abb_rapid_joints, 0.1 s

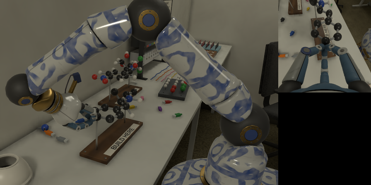R joints -20 41 4 88 -42 92 -101, 488 3 918, -22 -78 -58, -80 48 -35, 0, tips 0 -8 147, 5 4 146, -8 4 148. Torso joints 453. Base. Camera 85 649 1306, 34 -87 -36, -92 -39 7
MoveAbsJ [-19.6,41.4,4.1,88.1,-41.6,92.3,-100.6], vmax, fine, tool0;
g_MoveTo 0.1;
Set_thumb [0.0,-8.3,147.1];
Set_index [5.1,4.5,145.5];
Set_middle [-8.1,4.2,147.6];
Set_torso [452.6];
Set_base [0.0,0.0,0.0];

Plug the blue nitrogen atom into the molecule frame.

MoveAbsJ [-19.5,41.3,4.1,88.3,-41.7,92.1,-100.6], vmax, fine, tool0;
g_MoveTo 0.0;
Set_thumb [0.0,-3.1,144.9];
Set_index [2.5,1.4,144.3];
Set_middle [-1.1,0.7,144.4];
Set_base [0.0,-0.1,0.0];
